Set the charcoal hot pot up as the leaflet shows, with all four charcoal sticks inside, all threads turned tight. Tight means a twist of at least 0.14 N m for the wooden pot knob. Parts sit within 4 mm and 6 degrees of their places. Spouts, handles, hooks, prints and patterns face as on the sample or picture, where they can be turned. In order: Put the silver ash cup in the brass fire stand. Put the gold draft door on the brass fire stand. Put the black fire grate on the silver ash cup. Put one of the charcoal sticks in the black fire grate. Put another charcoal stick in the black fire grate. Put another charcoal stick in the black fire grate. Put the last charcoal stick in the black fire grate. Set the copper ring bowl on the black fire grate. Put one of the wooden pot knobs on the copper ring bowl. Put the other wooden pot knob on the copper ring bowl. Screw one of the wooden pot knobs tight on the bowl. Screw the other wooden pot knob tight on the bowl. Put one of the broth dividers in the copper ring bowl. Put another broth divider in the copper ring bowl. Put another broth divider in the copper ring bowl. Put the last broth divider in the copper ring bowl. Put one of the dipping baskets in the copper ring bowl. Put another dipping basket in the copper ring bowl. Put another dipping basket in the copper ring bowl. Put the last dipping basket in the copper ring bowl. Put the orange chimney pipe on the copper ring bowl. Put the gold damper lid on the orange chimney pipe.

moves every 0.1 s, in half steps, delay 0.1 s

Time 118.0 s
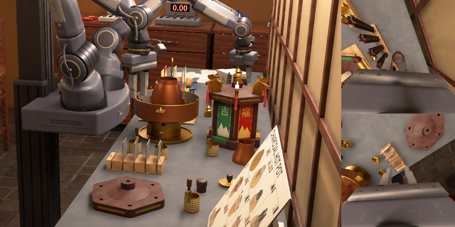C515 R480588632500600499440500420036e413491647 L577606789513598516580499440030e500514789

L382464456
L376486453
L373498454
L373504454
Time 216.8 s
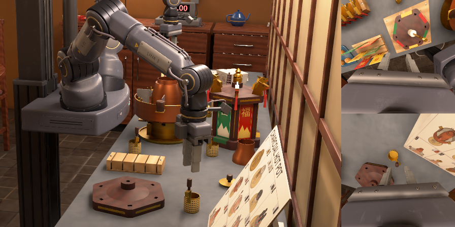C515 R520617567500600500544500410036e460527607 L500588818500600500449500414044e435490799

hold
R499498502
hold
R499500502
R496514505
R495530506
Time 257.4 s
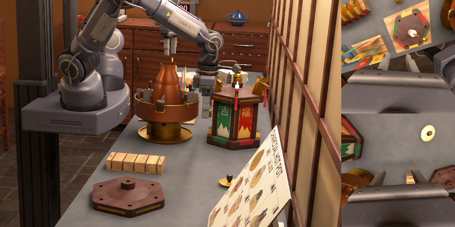C515 R533607655500600500490500401072e469509631 L500588818500600500449500414044e435490799

R547564392
R548564390498502499500
R546558399
R539552411
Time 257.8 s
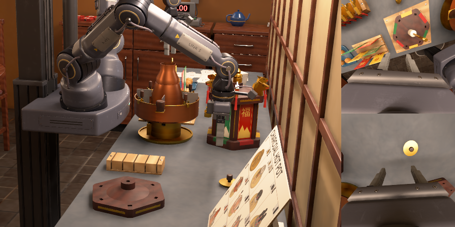C515 R544622630500600500489500401072e476522623 L500588818500600500449500414044e434490799

R532548431
R520542455
R510530480
R502512494
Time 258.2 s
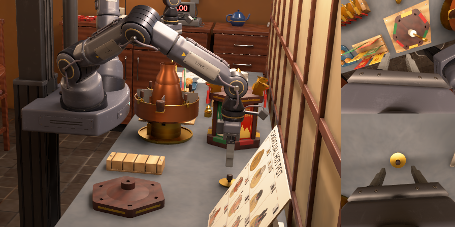C515 R550632617500600500488500401072e482533619 L500588818500600500449500414044e434490799

R500502500500502500500
hold
hold
hold
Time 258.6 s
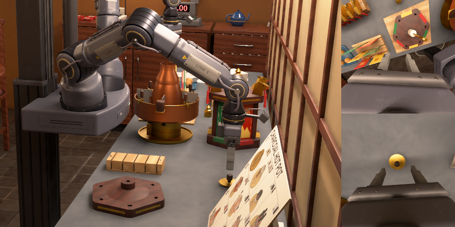C515 R551633617500600500488500401072e483535618 L500588818500600500449500414044e434490799

hold
hold
R498496503
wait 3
R500518503500500500470e503516492
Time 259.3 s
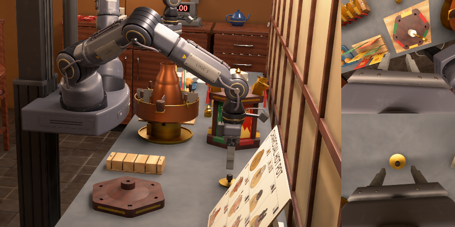C515 R551633617500600500488500401072e483535619 L500588818500600500449500414044e434490799

R502536504
R500548503500498500500
R500544503
R499540502
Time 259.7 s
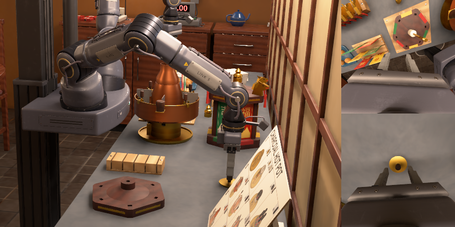C515 R551640617500600500488500401047e484539618 L500588818500600500449500414044e435490799

R499534502
R497520500
hold
hold
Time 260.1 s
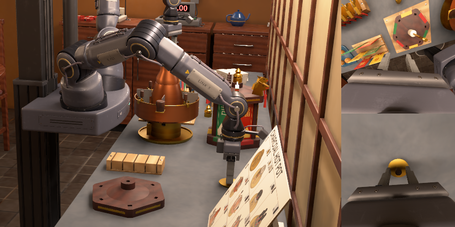C515 R551646618500600500489500401042e486543617 L500588818500600500449500414044e435490799

hold
R500500500501500498470
hold
hold
hold
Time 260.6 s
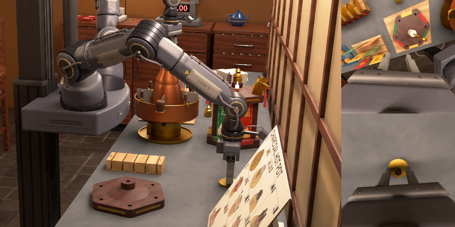C515 R551646618501600501489501401042e486543617 L500588818500600500449500414044e435490799

hold
R497498500
hold
hold
R499494502500500500494
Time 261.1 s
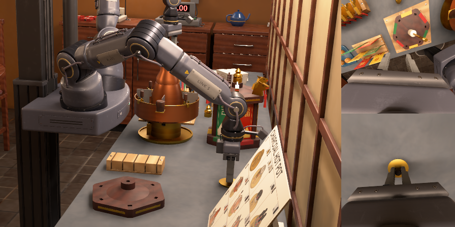C515 R551646618501600501489501401017e486543617 L500588818500600500449500414044e435490799

R499474502
R496450505
R490428520
R479422542
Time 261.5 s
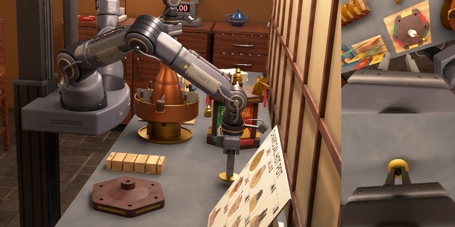C515 R551640618501600500489501401017e485540617 L500588818500600500449500414044e435490799

R468422566
R459430585
R453430598e468432531
R451428601e467436532
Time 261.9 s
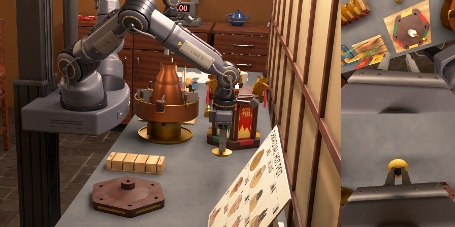C515 R544625633501600500489500401017e479525622 L500588818500600500449500414044e435490799

R452428600e466440534
R451426601e466442537
R451428601e467450535
R452430600e470456535
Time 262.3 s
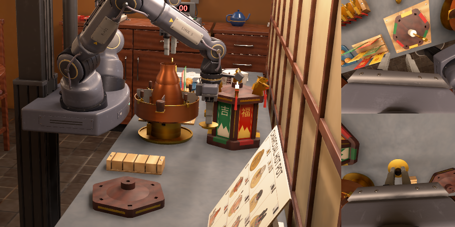C515 R534610654501600500489500401017e472512629 L500588818500600500449500414044e435490799

R452430600e470460535
R451428601e472464536
R452428600e474468533
R452428600500500500500e480472532
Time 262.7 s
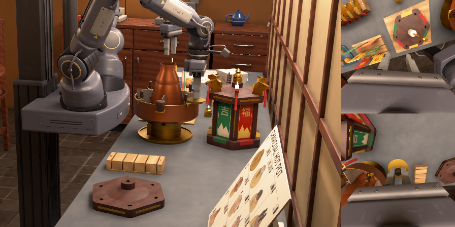C515 R524596674501600500489500401017e465503636 L500588818500600500449500414044e435490799

R451428601e482476532
R450426603
R452428600
R452432600
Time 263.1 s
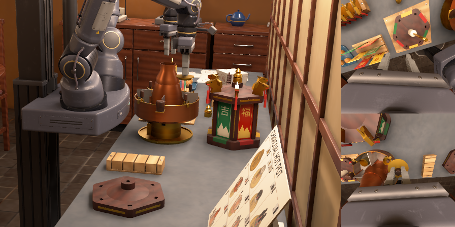C515 R514581695501600500488500401017e460498643 L500588818500600500449500414044e435490799

R450448603
R448462604
R454480591
R464494571
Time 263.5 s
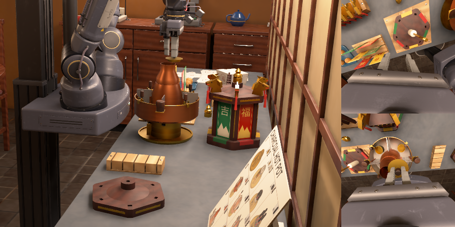C515 R506571714501600500488500401017e461495651 L500588818500600500449500414044e435490799

R476512547
R486522527
R491516511
R496506502
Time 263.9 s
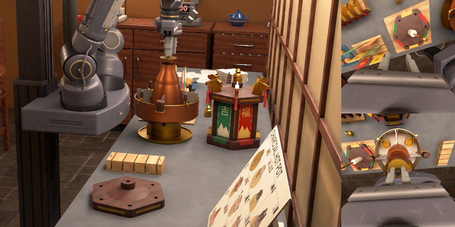C515 R500574726501600500488500401017e465496658 L500588818500600500449500414044e435490799

R497500498500500500500
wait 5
R498498496
hold
hold
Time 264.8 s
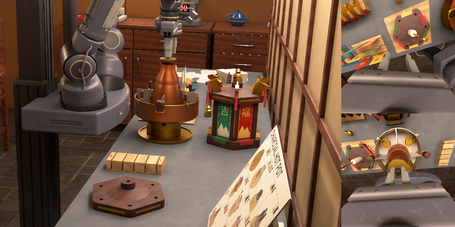C515 R500574726501600500488500401017e466496658 L500588818500600500449500414044e435490799

hold
R497508498
R498516496
R498520496
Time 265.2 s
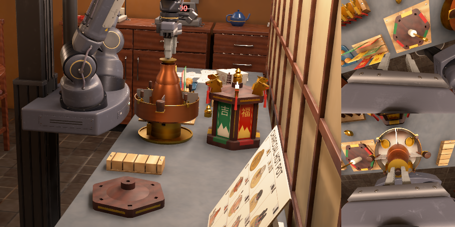C515 R500575725501600500488500401017e466496658 L500588818500600500449500414044e435490799

R498518499502500501500
hold
hold
hold
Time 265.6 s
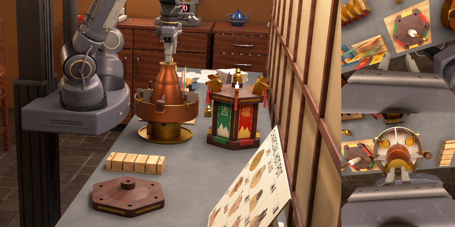C515 R500578725500600500488500401017e467496658 L500588818500600500449500414044e435490799

R498500499500500500525
hold
hold
hold
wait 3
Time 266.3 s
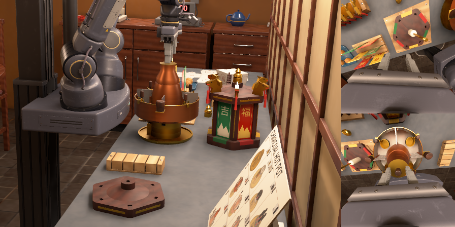C515 R500578725500600500488500401042e467497658 L500588818500600500449500414044e435490799

hold
R497486498e499502494
R497464498e493498492
R494446495
R489438489
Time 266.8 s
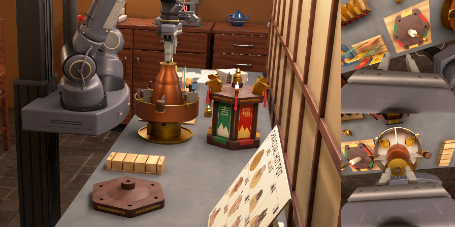C515 R500575725500600500488500401042e467497657 L500588818500600500449500414044e435490799

R478450473
R467466451
R452484432
R440488417
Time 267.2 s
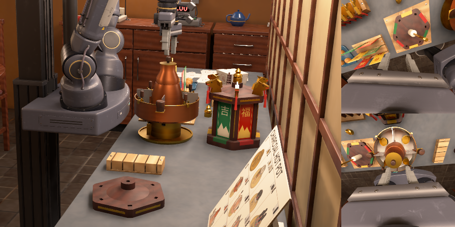C515 R497565720500600501488501401042e458494653 L500588818500600500449500414044e435490799

R440490417
R453492437
R471496462
R488498483
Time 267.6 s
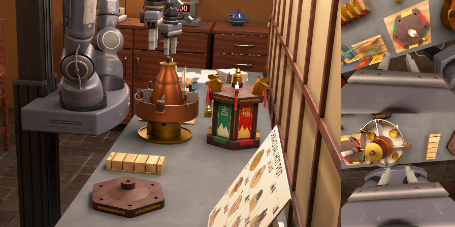C515 R486564705500600501488501401042e438491645 L500588818500600500449500414044e435490799

hold
R498500499
hold
hold
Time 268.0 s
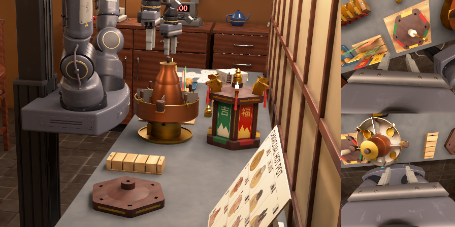C515 R484563703500600500488500401042e434491644 L500588818500600500449500414044e435490799

hold
hold
hold
hold
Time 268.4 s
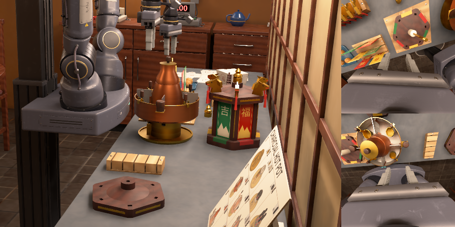C515 R484563703500600500488500401042e435491644 L500588818500600500449500414044e435490799

hold
hold
hold
hold
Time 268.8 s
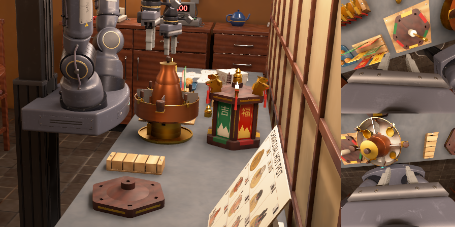C515 R484563703500600500488500401042e435491644 L500588818500600500449500414044e435490799

done
